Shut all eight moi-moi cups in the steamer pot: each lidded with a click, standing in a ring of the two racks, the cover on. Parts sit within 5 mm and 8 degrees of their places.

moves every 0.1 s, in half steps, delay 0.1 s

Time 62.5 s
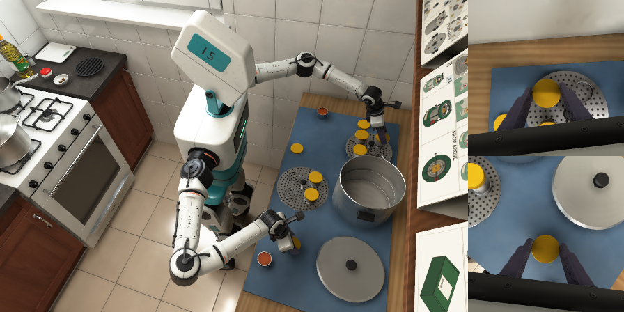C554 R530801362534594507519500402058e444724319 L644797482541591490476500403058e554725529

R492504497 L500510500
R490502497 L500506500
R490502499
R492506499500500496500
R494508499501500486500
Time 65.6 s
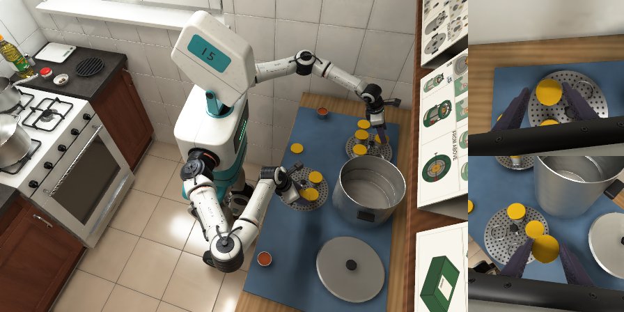C554 R543782405548586517532500405058e478713327 L643795485542590490477500403070e553724533

R506500609500490498500e594482571 L475516592500494500500
R490504608502490498500e582488572 L475532592500494500500
R480514605502490498500 L478538588500494502500
R478540588500490498500 L481534573500494502500
R481564571 L485526553
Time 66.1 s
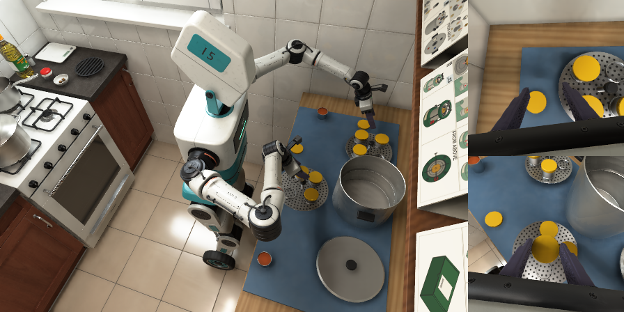C554 R544783434548585521541500409058e504709347 L637799510542591492482500402070e545724552

R488572541502496500500 L491514527500498500500
R494562518
R498536504 L500500498
R498512498
hold
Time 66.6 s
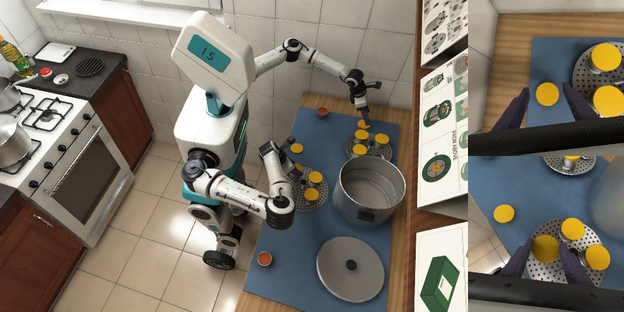C554 R542799445547585524544500410058e514720357 L635802517542591493484499401070e542726556

hold
R500510500 L498522500
R502518500 L498542500502500500500
R502522502 L498548502
R500518500 L500538500
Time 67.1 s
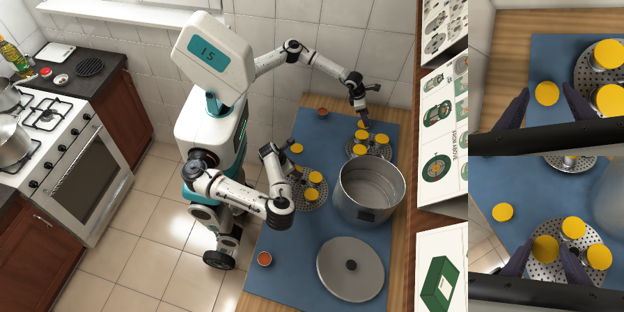C554 R542800445547585523544500410058e514722357 L635806517541591493484500401070e543728556

R498514500 L500528500
R500508500 L500518500
R500504500 L500508500
hold
hold
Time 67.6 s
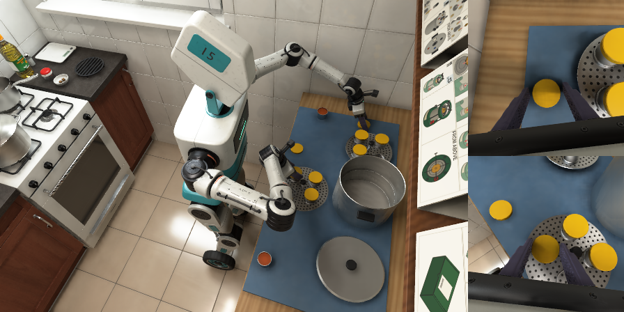C554 R542804445547585523544500410058e514724358 L635814517542591494485500401070e543730555

hold
R500502500498500500512 L500500500500500500460
L500500500500500500460
R500502500500500500500 L500500500500500500460
L500500500500500500460
R500496500 L500498500500500500490
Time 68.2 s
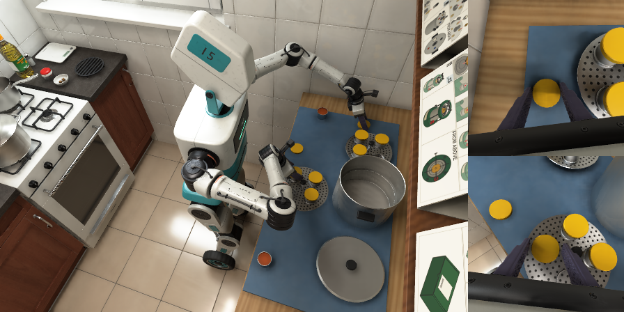C554 R542804445548585523544499410068e514724358 L635814517542591494485500401058e543730555

R500482500 L500482500500500500490
R502468504500498500500 L494466503500500500490
R505470531495488506500 L462464515500500504500
R510478563493478511500 L429472528501500508500
R511486581493472513500 L411474534501500510500
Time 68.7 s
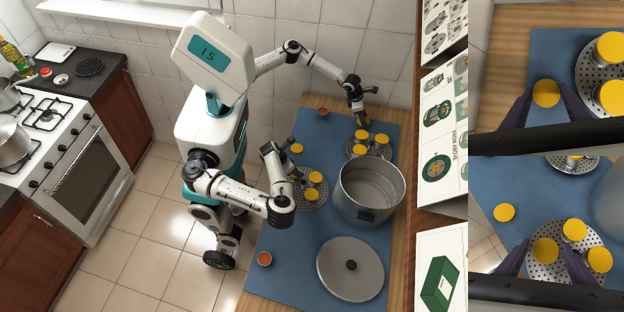C554 R542799447545586524547499412070e515720360 L631808518541591494484500401058e541728559

R510492583491470513500 L404474535501500510500
R512502583491468513500 L400474535501500512500e437482556
R512512583489468513500 L400476535501500512500
R512520583489470511500 L400478535501500512500
R513522581489470511500 L402482535501500512500
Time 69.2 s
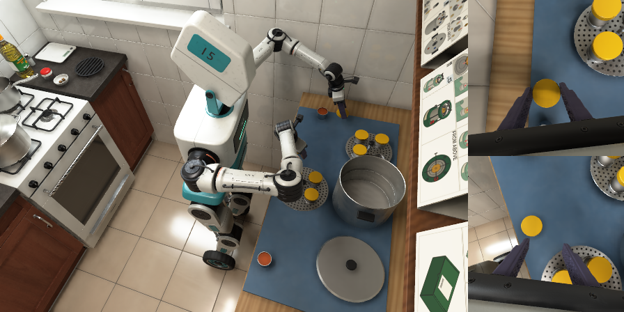C554 R546799470526593525570500429070e522717381 L606801528533594495484500401058e524724575

R510518567489474507500 L415488530501500512500
R507512551492480503500 L436494522501500510500
R506508527496490502500 L465498511
hold
R502500498
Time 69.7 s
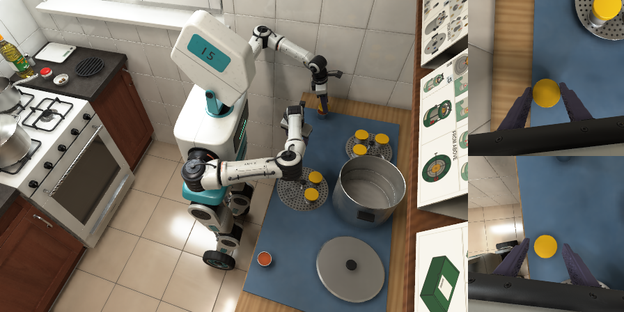C554 R548803486514597521583500445070e524722400 L587798535526596496485500401058e511725584

hold
R500502500 L500504502
R500520498502500500500 L500516502
R502540498 L500528502
R502544498 L500526500
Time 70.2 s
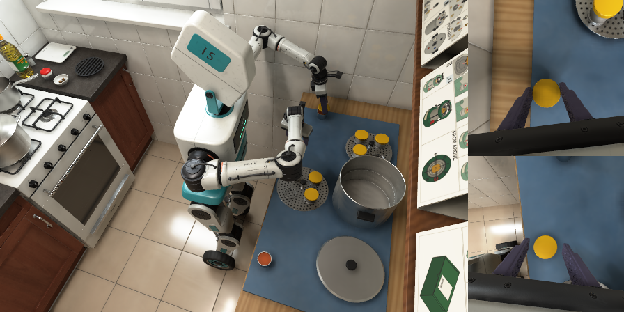C554 R548805486515597522583500445070e524723399 L587799535525597496485500401058e511726583

R500538500 L498516500
R500528500 L494506499
R500518498 L490502501
R500508500 L490502501
L490504503
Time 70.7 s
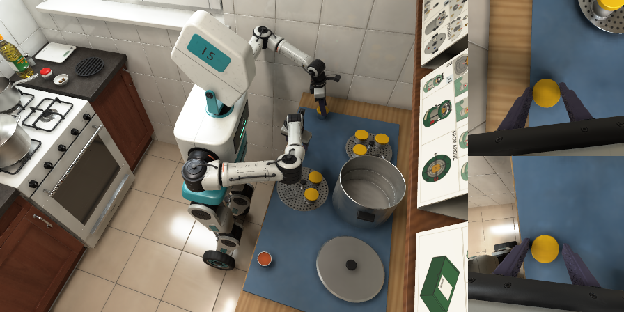C554 R548814486514596522583500445070e525728400 L586803535526597496484500401058e510726584

L494506501499500492500
L496510500498500482500
L498516500496500478500
L498522502496500480500
L498528502
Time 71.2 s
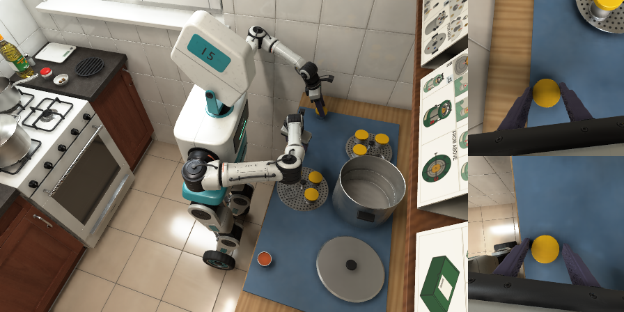C554 R548814486515596522583500445070e525728400 L584805535537593494485500401058e503727587

L498532502500500500500
L496532502
L496530502
L496514502
L498496502
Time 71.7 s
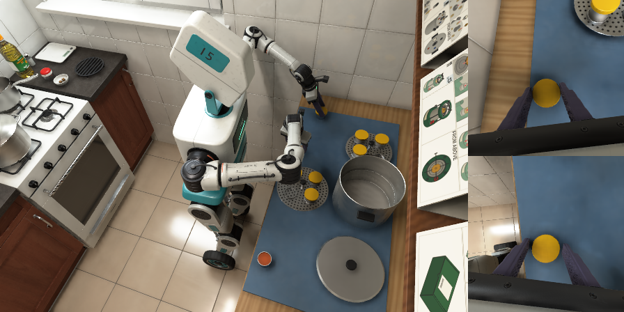C554 R548814486515596522583500445070e525728400 L584805535544590494485500401058e500728587

L506468499
L514444497
L510458497
L504484500
R500502500 L502498500
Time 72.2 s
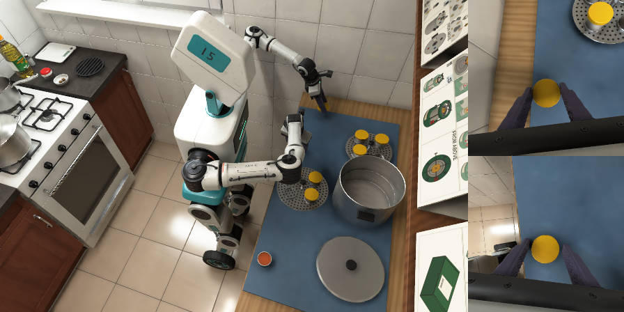C554 R548814486515596522583500445070e525728400 L586797535541591494485500401058e501727587

hold
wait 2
R500500500500500500460
R500500500500500500460
R500500500500500500460
hold
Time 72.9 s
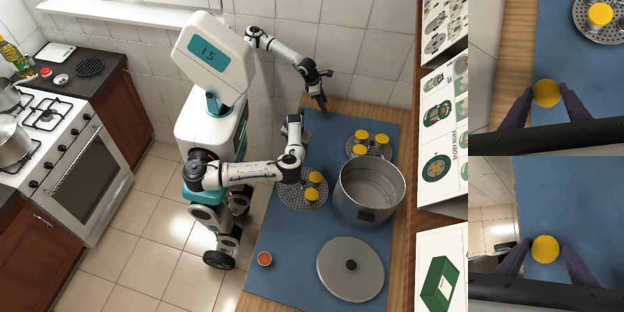C554 R548814486515596522583500445070e525728400 L586797535541591494485500401058e501727587

R500500500500500500460
R500500500500500500490
R500490500500500500490 L509494489
R500474500500500500490 L525484466
R496460482500504502500 L539474443500502500500
R485454448498510502500e500484478 L549468428500502498500e576478465
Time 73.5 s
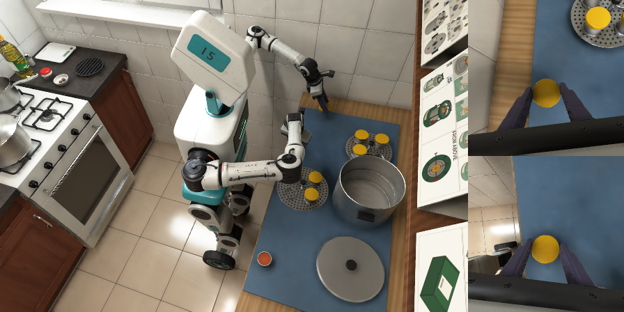C554 R548812486515596522583500445058e525727400 L588796533541591494485500401058e505727586

R477452424498514502500e496456433 L553466423500502498500
R472454413500516502500e489444421 L556464421500502498500
R468464407498516504500 L556466421498504498500
R469480403496518504500 L556466421
R469490399496520504500 L556466421500502498500
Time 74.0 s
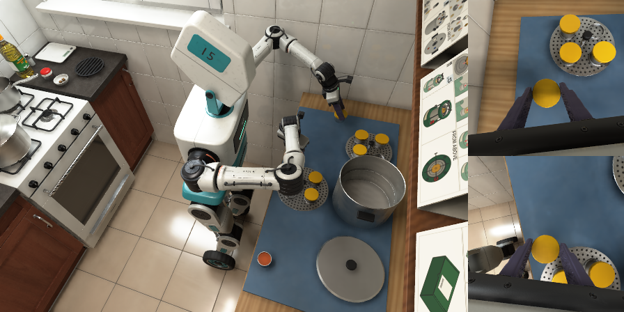C554 R542799466516597519576500435058e522716381 L603787511542591492482500402058e527720573

R467498397495518506500 L554470421500504498500
R467500397495518506500 L556476419
R467502399496520504500 L558484417498502498500
R467502397496520504500 L558494417500502498500
R467502397497518506500e441492418 L558498417500504496500
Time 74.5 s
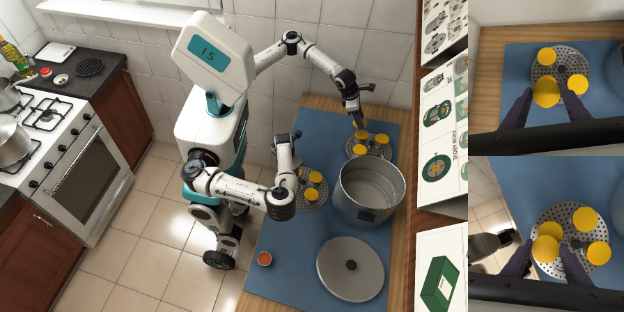C554 R533798439517598513562500422058e513712358 L618780488542590491480500402058e544716553

R467502399497518506500e433492420 L558498417498504496500
R467500399496518504500 L558502417
R467500399496518504500 L553520427500502498500
R469500399498520504500 L544548442
R469502399498520504500 L530564463498502496500
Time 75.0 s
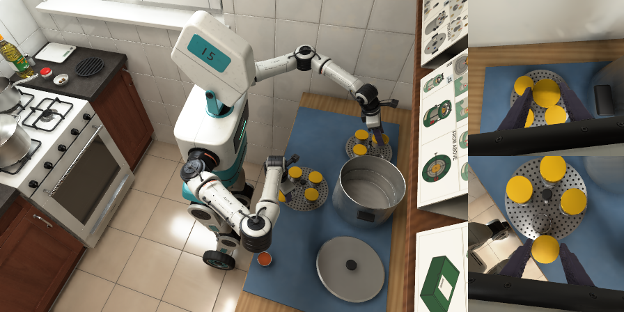C554 R525798414515598509550500413058e493712336 L632780468542590490478499403058e554718527

R467500399498518504500e393510446 L513564485
R467500401497518506500 L504546500
R467500401495518506500 L500522504
R469502399496520504500
R469500397498520504500
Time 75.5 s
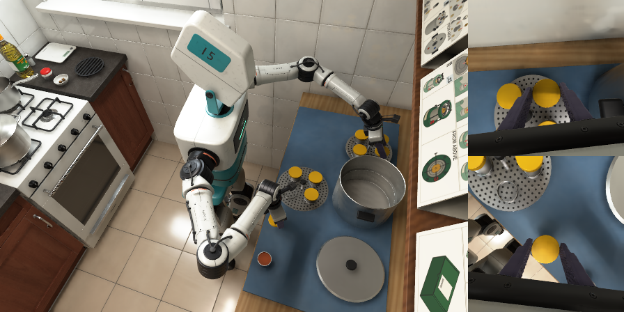C554 R515798383513599505532501405058e462717321 L637794461543589489477499403058e555725521

R469500397497518506500
R469500399497518506500
R472500407496518504500
R477500424496514502500
R485500448498508502500
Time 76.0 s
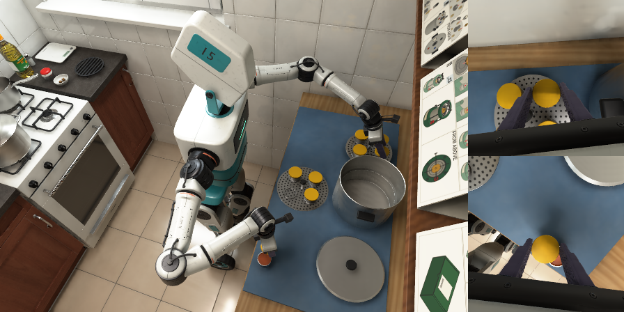C554 R506798357510599503514501401058e433726320 L637794461543589489477499403058e555725521

hold
hold
hold
R500500500
R500502498 L500502500
